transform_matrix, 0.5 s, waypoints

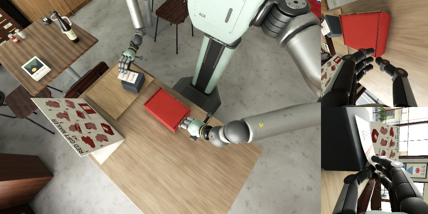R 479 -358 100, 93 32 -16, 15 4 99, 0, tips 0 -5 143, 23 2 146, 0 8 147, -23 -3 143. L 533 173 149, -2 -57 -82, 2 82 -57, 4, tips 0 11 145, 23 -10 147, 0 -10 147, -23 -9 146. Base. Camera 729 229 894, -24 -28 -93, -64 77 -6
right matrix: -0.326 0.152 0.933 0.479 0.945 0.040 0.324 -0.358 0.012 0.988 -0.157 0.100; gripper: 0.000; thumb: 0.000 -0.005 0.143; index: 0.023 0.002 0.146; middle: 0.000 0.008 0.147; ring: -0.023 -0.003 0.143
left matrix: -1.000 0.019 -0.015 0.533 0.024 0.819 -0.573 0.173 0.002 -0.573 -0.819 0.149; gripper: 0.004; thumb: 0.000 0.011 0.145; index: 0.023 -0.010 0.147; middle: 0.000 -0.010 0.147; ring: -0.023 -0.009 0.146
base: 0.000 0.000 0.000

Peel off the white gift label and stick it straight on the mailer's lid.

right matrix: -0.444 0.210 0.871 0.497 0.896 0.105 0.432 -0.331 -0.001 0.972 -0.235 0.161; thumb: 0.000 0.006 0.138; index: 0.023 -0.002 0.144; middle: 0.000 -0.004 0.142
left matrix: -1.000 0.019 -0.014 0.533 0.024 0.819 -0.574 0.173 0.001 -0.574 -0.819 0.150; thumb: 0.000 0.012 0.145; ring: -0.023 -0.010 0.146
